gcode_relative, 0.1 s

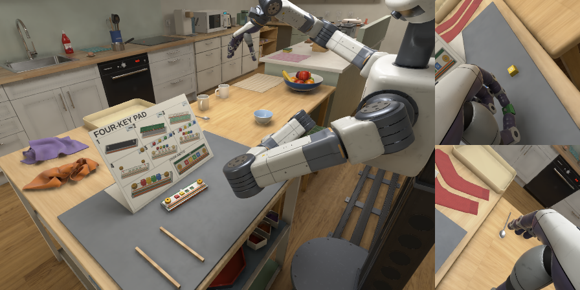R 616 -109 402, 0 0 -100, 100 0 0, 96, tips 15 -12 123, 21 106 124, 4 106 125, -13 107 122, -28 104 102. L 394 18 48, 0 0 -100, -100 9 0, 3, tips 18 -34 106, 19 -58 108, 6 -45 66, -10 -41 59, -22 -41 53. Base. Camera 99 828 633, 49 -70 -53, -83 -56 -3

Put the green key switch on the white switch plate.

T2 G91 G1 X10.9 Y20.3 Z1.5 A0.2 B0.1 C-0.4 S0.5
